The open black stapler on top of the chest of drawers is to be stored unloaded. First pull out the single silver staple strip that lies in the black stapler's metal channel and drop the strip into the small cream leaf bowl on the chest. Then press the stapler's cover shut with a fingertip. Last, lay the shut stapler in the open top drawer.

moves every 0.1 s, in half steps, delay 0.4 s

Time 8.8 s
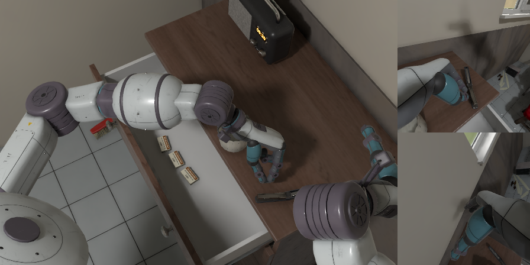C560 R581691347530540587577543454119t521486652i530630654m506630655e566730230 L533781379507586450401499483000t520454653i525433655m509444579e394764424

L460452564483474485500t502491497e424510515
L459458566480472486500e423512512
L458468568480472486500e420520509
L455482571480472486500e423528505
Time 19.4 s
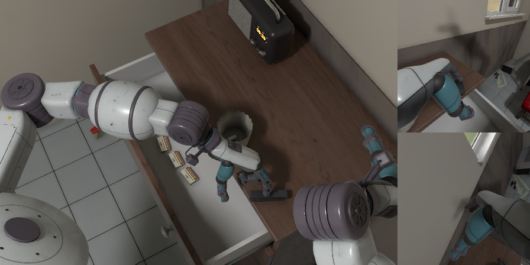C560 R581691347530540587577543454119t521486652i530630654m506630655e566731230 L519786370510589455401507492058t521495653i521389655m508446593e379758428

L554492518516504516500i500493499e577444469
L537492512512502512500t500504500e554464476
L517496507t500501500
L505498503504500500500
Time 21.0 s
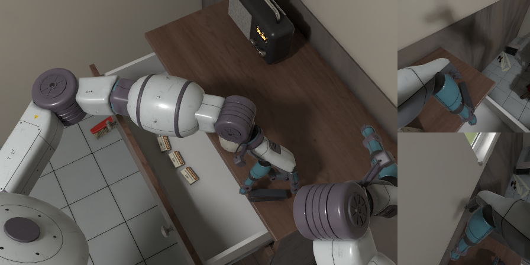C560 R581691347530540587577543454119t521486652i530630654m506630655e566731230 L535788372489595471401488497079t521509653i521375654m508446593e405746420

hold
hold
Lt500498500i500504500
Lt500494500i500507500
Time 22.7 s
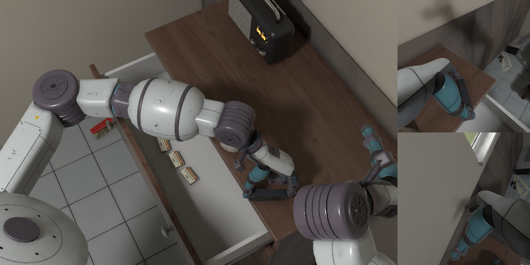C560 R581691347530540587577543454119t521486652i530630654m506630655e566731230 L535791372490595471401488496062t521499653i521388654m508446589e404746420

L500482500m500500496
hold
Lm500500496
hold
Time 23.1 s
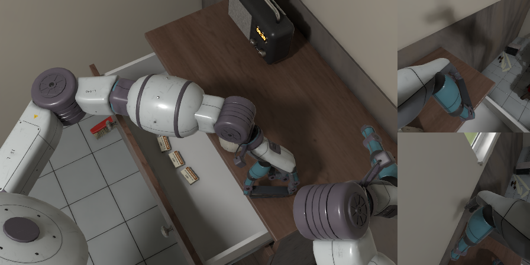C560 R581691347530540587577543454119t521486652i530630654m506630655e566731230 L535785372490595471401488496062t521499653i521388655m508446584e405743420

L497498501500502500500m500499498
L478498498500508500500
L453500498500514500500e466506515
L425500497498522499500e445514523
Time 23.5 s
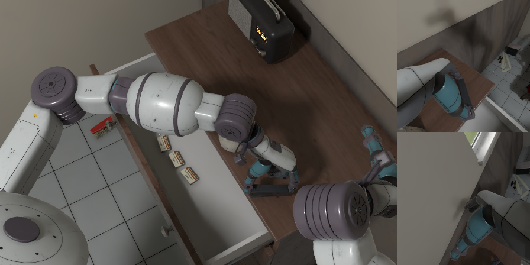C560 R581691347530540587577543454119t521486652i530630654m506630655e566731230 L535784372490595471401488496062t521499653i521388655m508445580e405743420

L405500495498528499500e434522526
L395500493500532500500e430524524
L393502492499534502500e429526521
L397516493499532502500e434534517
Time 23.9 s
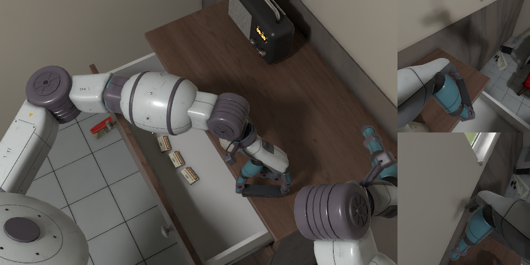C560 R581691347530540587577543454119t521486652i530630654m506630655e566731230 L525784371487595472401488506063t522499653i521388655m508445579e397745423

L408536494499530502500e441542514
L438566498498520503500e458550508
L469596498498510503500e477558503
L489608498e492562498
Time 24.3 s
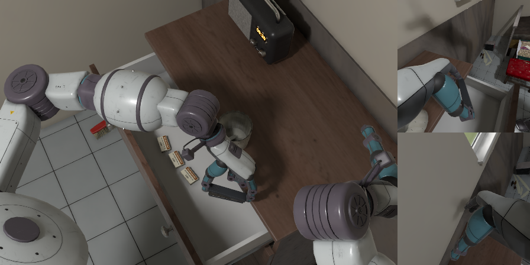C560 R581691347530539587577543454119t521486652i530630654m506630655e567731230 L502785370482595476405489529063t522499653i521388655m508445579e381751427

L498612499e495560497
L500608500e496556495
L498602499e497554494
L500582500
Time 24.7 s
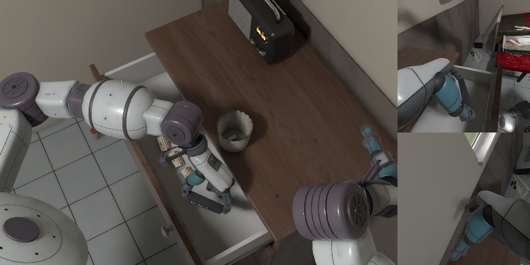C560 R581691347530540587577543454119t521486652i530630654m506630655e566731230 L493804369479595477408489538063t522499653i521388655m508445579e374763428

L500562500502500501500
L500542500
L500528500
L500522500
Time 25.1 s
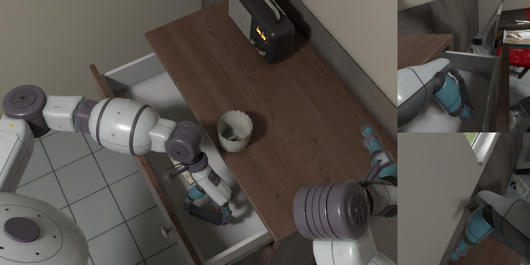C560 R581691347530540587577543454119t521486652i530630654m506630655e566731230 L493825369478595477409488539063t522499653i521388655m508445579e374775427

L500520500
L500512500
hold
hold
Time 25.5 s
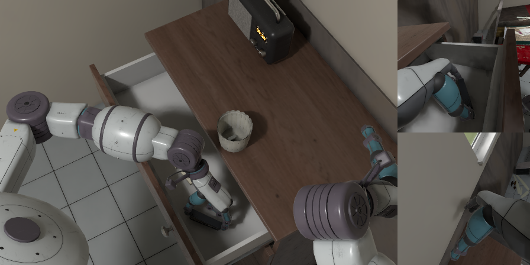C560 R581691347530540587577543454119t521486652i530630654m506630655e566731230 L493833369477595477409487539063t522499653i521388655m508445579e374779426

L500504500500500500500t500488501i500512500
Lt500496500i500504500
Lt500501500i500499500
L500502500
Li500499500
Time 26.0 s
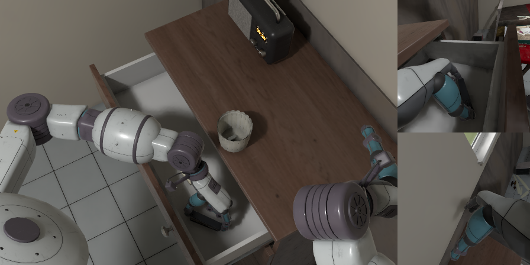C560 R581691347530540587577543454119t521486652i530630654m506630655e566731230 L494834369478595478409488539063t522500653i521389655m508445579e374780426

Lt500500501
Lt500502500i500497500
Lt500506500i500492501m500501504
Lt500509499i500488500m500502508
Lt500509499i501490499m500501510
Lt500504500i500496499m500500508
Lm500499506
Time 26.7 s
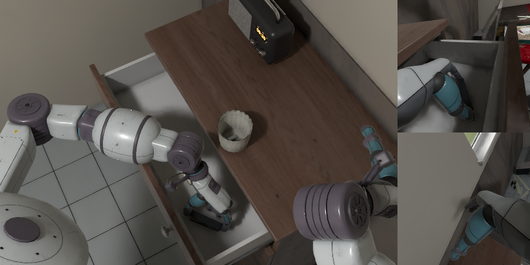C560 R581691347530540587577543454119t521486652i530630654m506630655e566731230 L493834369478595478409488539070t522504653i521382655m508445579e374780426

hold
Lm500500502
L500496500m500500501
L500476500m500500501e501484503
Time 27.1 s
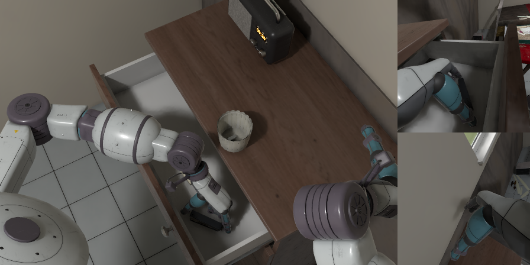C560 R581691347530540587577543454119t521486652i530630654m506630655e566731230 L493834369478595478409488539082t522512652i521373654m508446590e374780426

L500450500e501468505
L500422500e502454508
L500404500e502448508
L500394500e505442508
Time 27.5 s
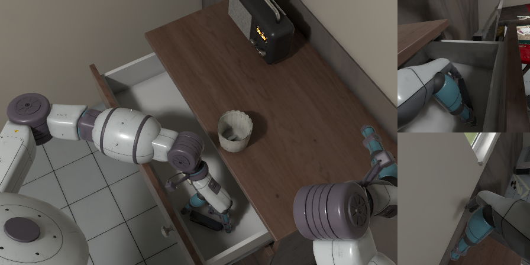C560 R581691347530540587577543454119t521486652i530630654m506630655e566731230 L493832369478595477409488539082t522512652i521373654m508446592e374779426

L500392500e506440506
L496390500e504442505
L491390499e498442503
L479394499e489444503
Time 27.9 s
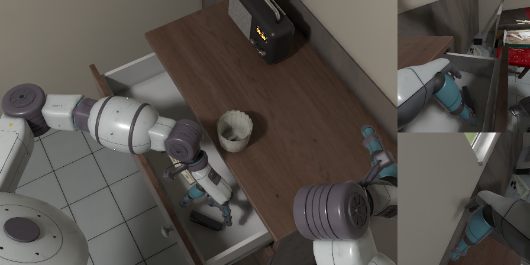C560 R581691347530540587577543454119t521486652i530630654m506630655e566731230 L493813369478595478408488538082t522512652i521373654m508446593e374767428

L468398500e477444503
L453410498e465456505
L445422498e459462503
L452442499e461474503
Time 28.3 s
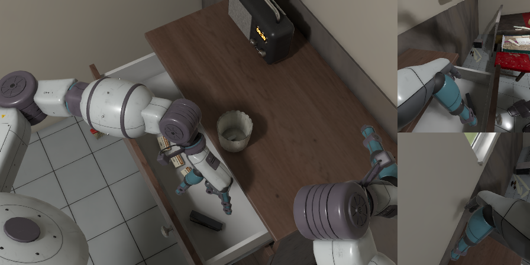C560 R581691347530540587577543454119t521486652i530630654m506630655e566731230 L491789369478595478408488538082t522512652i521373654m508446593e374754429

L466458498e474482501
L482480499e486492501
Le496494500
hold
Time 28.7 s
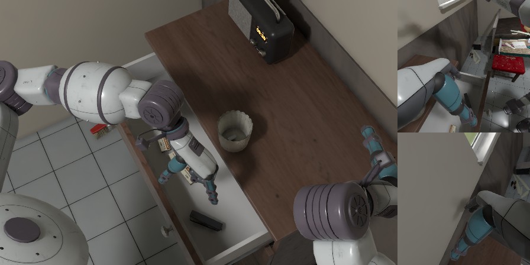C560 R581691347530539587577543454119t521486652i530630654m506630655e566731230 L481772369479595478408488538082t522512652i521373654m508446593e365746429

hold
hold
hold
hold
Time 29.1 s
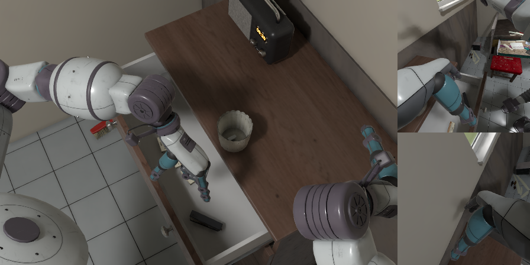C560 R581691347530540587577543454119t521486652i530630654m506630655e567731230 L478769368478595478408488538082t522512652i521373654m508446593e364744429

hold
hold
hold
hold
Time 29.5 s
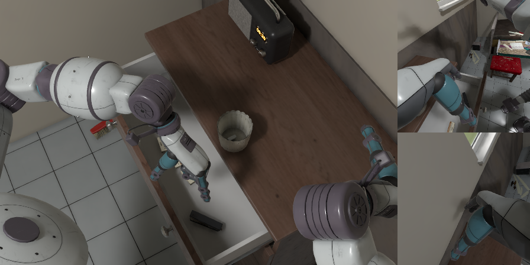C560 R581691347530540587577543454119t521486652i530630654m506630655e567731230 L478769368478595478409488538082t522512652i521373654m508446593e364744429

hold
hold
hold
hold
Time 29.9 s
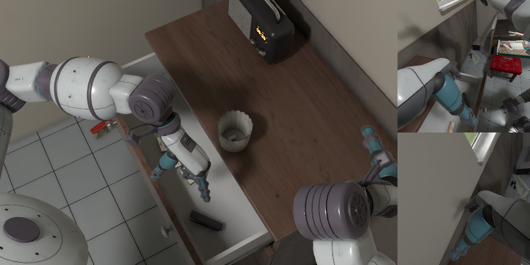C560 R581691347530540587577543454119t521486652i530630654m506630655e566731230 L478769368478595478409488538082t522512652i521373654m508446593e364744429

done
